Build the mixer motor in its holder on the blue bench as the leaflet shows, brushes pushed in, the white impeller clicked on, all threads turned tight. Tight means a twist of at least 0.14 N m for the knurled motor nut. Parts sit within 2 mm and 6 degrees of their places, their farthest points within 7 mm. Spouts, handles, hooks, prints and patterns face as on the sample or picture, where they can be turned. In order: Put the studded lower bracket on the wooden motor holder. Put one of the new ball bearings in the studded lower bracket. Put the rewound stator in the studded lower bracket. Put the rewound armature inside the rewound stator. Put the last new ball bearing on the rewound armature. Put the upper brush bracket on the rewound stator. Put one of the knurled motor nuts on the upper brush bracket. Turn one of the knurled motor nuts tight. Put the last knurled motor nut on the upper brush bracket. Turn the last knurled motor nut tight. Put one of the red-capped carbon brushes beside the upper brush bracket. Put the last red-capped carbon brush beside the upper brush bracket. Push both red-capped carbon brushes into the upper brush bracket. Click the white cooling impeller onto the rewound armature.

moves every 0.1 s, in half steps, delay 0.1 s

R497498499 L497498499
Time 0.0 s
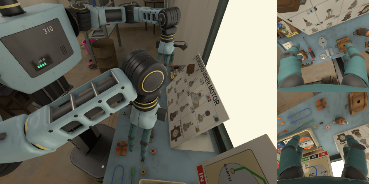C544 R499589299500600500544500590112t519434631i519566631m481566631r481434631e429549271 L526591390500600500456500410112t519566631i519434631m481434631r481566631e484545454

B497503505
B491511519
R495498504 B482521536
B474529551
B469535560
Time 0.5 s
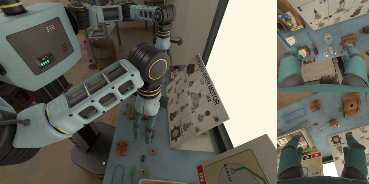C544 R502590314500600501537499593112t519434631i519566631m481566631r481434631e433549279 L522591406500600501463501407112t519566631i519434631m481434631r481566631e478545465

B467537564
B468535561
B473530552
B481522539
B490512522
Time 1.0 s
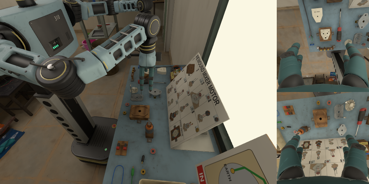C544 R502589369500600499515501599112t519434631i519566631m481566631r481434631e445549319 L501591463500600499485499401112t519566631i519434631m481434631r481566631e443545510

hold
hold
hold
hold
hold
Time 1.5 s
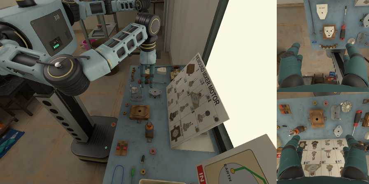C544 R503589369500600500514500599112t519434631i519566631m481566631r481434631e445549321 L501591464500600500486500401112t519566631i519434631m481434631r481566631e441545512

hold
hold
hold
hold
hold
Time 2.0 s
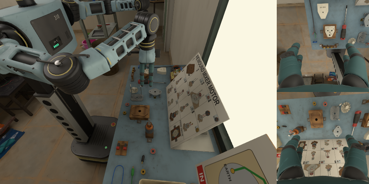C544 R503589370500600500514500599112t519434631i519566631m481566631r481434631e445549322 L501591465500600500486500401112t519566631i519434631m481434631r481566631e441545512

L496498500
hold
hold
R496502500500482500500t500506500i500494500m500494500r500506500
R493506503501462502500t500512500i500488500m500488500r500512500
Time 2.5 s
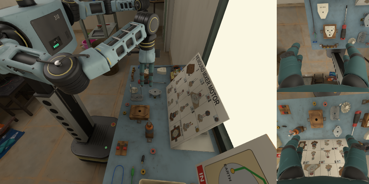C544 R503589370500600500513500599112t519434631i519566631m481566631r481434631e445549322 L500591465500600500486500401112t519566631i519434631m481434631r481566631e441545513

R488512508500436504500t500512500
R485516510500416504500t500505501i500495501m500495501r500505501
R484518512498402505500t500518501i500472501m500472501r500528501
R484518512498396505500t500504500i500493501m500493501r500507501
R484520512496392506500t500520499i500469498m500469498r500531498
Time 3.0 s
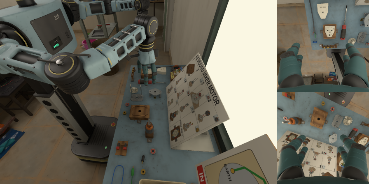C544 R501592372497600499465500594077t519453633i519546633m481546633r481454633e445549322 L500591465500600500486500401112t519566631i519434631m481434631r481566631e441545513

R484520512496392506500t500493499i500510498m500510498r500490498
R482520513495390504500
R482520513495390504500t500488499
R482518513495390503500
R482520513493390503500
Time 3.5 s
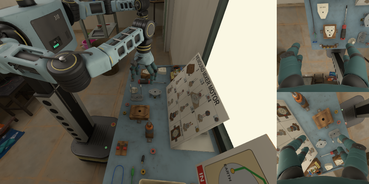C544 R498596375497600493411500545085t519449632i519550632m481550632r481450632e446548324 L500591465500600500486500401112t519566631i519434631m481434631r481566631e441545513

R482520513492392502500
R482520513494392501500
R482520513493392499500
R481520511495390498500
R479520512495390498500
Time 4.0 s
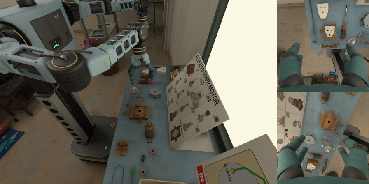C544 R495600378504599488404500472087t519448631i519552631m481552631r481448631e446548324 L500591465500600500486500401112t519566631i519434631m481434631r481566631e441545513

R479520512494390496500
R481520511496392495500
R481520511496392495500
R481520511497392495500
R481520511497390495500
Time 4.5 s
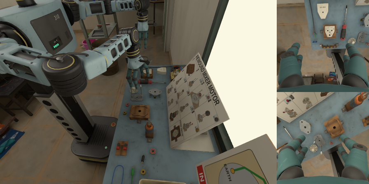C544 R492604381515599491449500414087t519448631i519552631m481552631r481448631e445548320 L500591465500600500486500401112t519566631i519434631m481434631r481566631e441545512

R481520511499390494500
R481520511501390493500
R483518510501392493500
R483520510502392495500
R483520510504390494500
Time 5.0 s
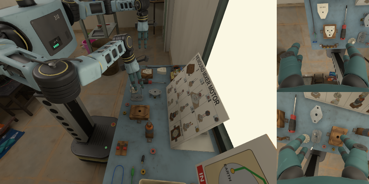C544 R489609384521598504522500402087t519448631i519552631m481552631r481448631e442548314 L500591465500600500486500401112t519566631i519434631m481434631r481566631e441545512

R485520510504390494500
R483520510506390495500
R485522510506392495500
R485524510507392497500
R486526509507396497500
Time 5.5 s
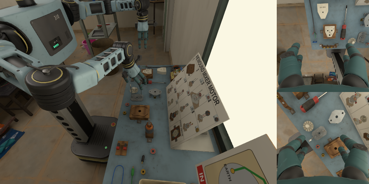C544 R486613386514597521582500443087t519448631i519552631m481552631r481448631e440550309 L500591465500600500486500401112t519566631i519434631m481434631r481566631e441545512

R488532508505412497500
R490534507505434497500
R493526503504460498500
hold
hold
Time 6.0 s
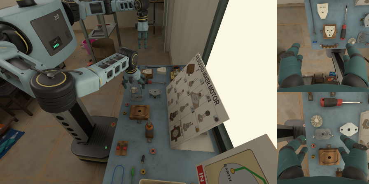C544 R484619388503596529599500490087t519448631i519552631m481552631r481448631e439553310 L500591465500600500486500401112t519566631i519434631m481434631r481566631e441545512

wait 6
R496498497
hold
hold
R497498499
hold
hold
R497516499
R497536499
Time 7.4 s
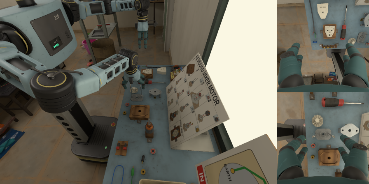C544 R484619388502596529600500491087t519448631i519552631m481552631r481448631e439553310 L500591465500600500486500401112t519566631i519434631m481434631r481566631e441545512

R499554498
R500564500
R499566498
R499564498
R497558499
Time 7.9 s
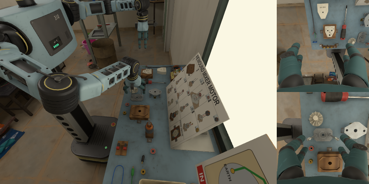C544 R484630388502596529600500492087t519448631i519552631m481552631r481448631e439558312 L500591465500600500486500401112t519566631i519434631m481434631r481566631e441545512

R497556499
R496556497
R497556499
R497552499
R497548499
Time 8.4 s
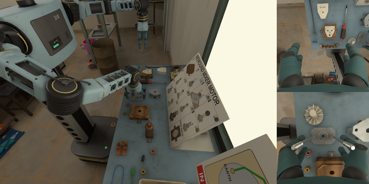C544 R484642388502596529600500492087t519448631i519552631m481552631r481448631e438563315 L500591465500600500486500401112t519566631i519434631m481434631r481566631e441545512

R496534497
hold
hold
hold
hold
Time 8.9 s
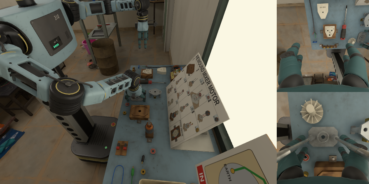C544 R484647388502596529600500491087t519448631i519552631m481552631r481448631e438566317 L500591465500600500486500401112t519566631i519434631m481434631r481566631e441545512

Rt500509500i500493500
Ri500491500
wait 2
Rt500502500i500495500
Rt500503500i500493499
Rt500505500i500491499
Rt500506500i500489498
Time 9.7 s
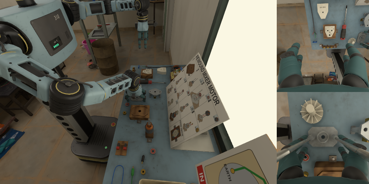C544 R484647388502596529600500491072t519456631i519544631m481552631r481448631e438566317 L500591465500600500486500401112t519566631i519434631m481434631r481566631e441545512

Rt500507500i500488499
Rt500508500i500488499
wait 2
R499480498
R499464498
R499450498
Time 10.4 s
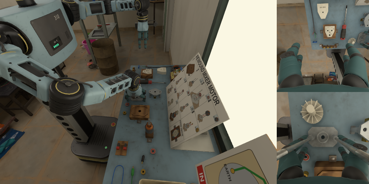C544 R484645388502596529600500491071t519456631i519544630m481552631r481448631e438565316 L500591465500600500486500401112t519566631i519434631m481434631r481566631e441545512

R497448499
R497458499
hold
hold
hold
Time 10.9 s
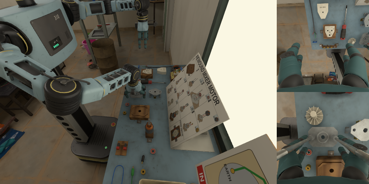C544 R484638388502596529600500491071t519456631i519544630m481552631r481448631e438562314 L500591465500600500486500401112t519566631i519434631m481434631r481566631e441545513

hold
hold
R500494482498500496500
R503488461496500495500
R507480430492500493500
R510474404489500490500
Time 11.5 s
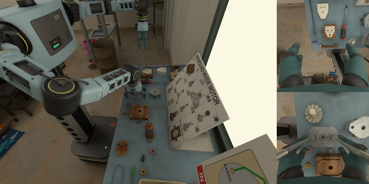C544 R485637385504596528600498491071t519456631i519544630m481552631r481448631e438561313 L500591465500600500486500401112t519566631i519434631m481434631r481566631e441545513

R511470384486498489500
R514468376485498487500
R513472379485498487500
R512478386485498487500
R508492410489498490500
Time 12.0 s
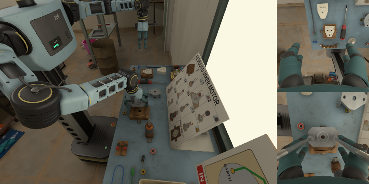C544 R488632363512597519599489493071t519456631i519544630m481552631r481448631e432555301 L500591464500600500486500401112t519566631i519434631m481434631r481566631e441545513

R505506436
R502510462
R500508480497500499500
hold
hold
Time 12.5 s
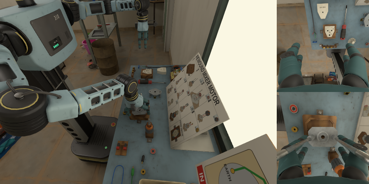C544 R489633352515598515599486494071t519456631i519544630m481552631r481448631e427554295 L500591464500600500486500401112t519566631i519434631m481434631r481566631e441545512

R498498501
hold
R499498503
R497504512
R496510524
R496512529499502498500
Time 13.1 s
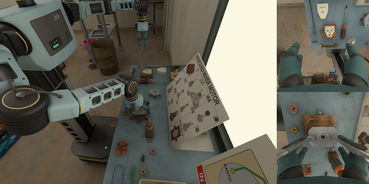C544 R489634353515598514599486494071t519456631i519544630m481552631r481448631e428554295 L500591464500600500486500401112t519566631i519434631m481434631r481566631e441545512

R497514526
R498514519
R498512510500500500500
R499508507
R498504505
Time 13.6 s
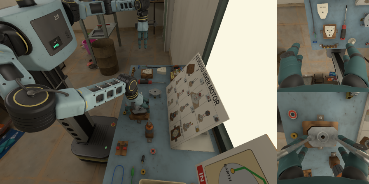C544 R489637357515598514599485494071t519456631i519544630m481552631r481448631e430556298 L500591465500600500486500401112t519566631i519434631m481434631r481566631e441545512

R494502505
R493500503
R492500502503500501500
R493502499504500505500
R495504498508500507500
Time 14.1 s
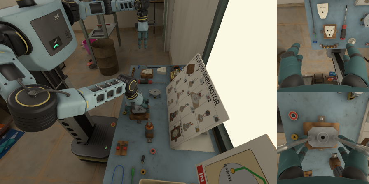C544 R489637358515598514599486494071t519456631i519544630m481552631r481448631e430556299 L500591464500600500486500401112t519566631i519434631m481434631r481566631e441545512

R498506496511500510500
R500508496513500514500
R502508495515500513500
R502508495515500513500
R502508495515500513500
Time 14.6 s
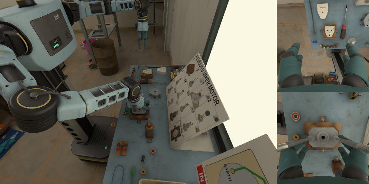C544 R489639357507597522600494493071t519457631i519544630m481552631r481448631e430558299 L500591464500600500486500401112t519566631i519434631m481434631r481566631e441545512

R502508495511500510500
R500506496508500507500
R501504497506500504500
hold
hold
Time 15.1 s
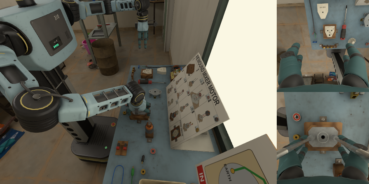C544 R489641357501596528600501493071t519457631i519544630m481552631r481448631e430559300 L500591464500600500486500401112t519566631i519434631m481434631r481566631e441545513

hold
hold
Rt500501500i500499501
Rt500501500
Rt500499500i500501500m500501500r500499500
Rt500497500i500502499m500504500r500496500
